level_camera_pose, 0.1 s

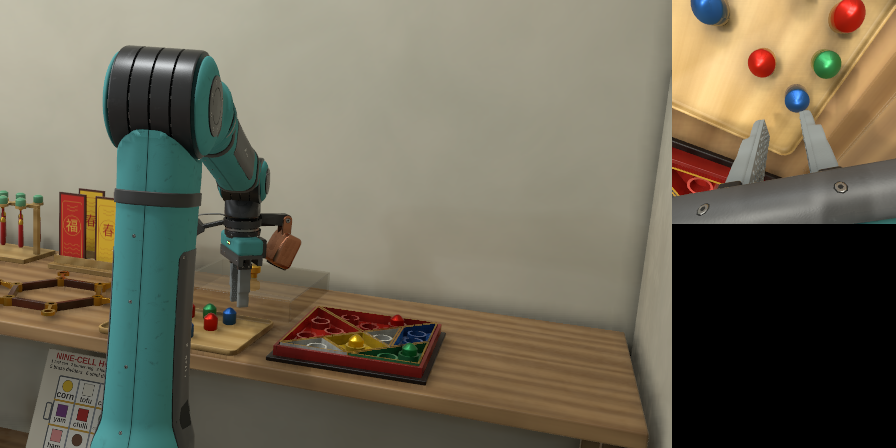R -154 409 1415, 1 100 0, -42 1 91, 31. Camera 468, 1 18 98, 100 -7 0
R461602604501600500458501591031

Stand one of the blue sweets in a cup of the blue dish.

R457603606500600500458500591031
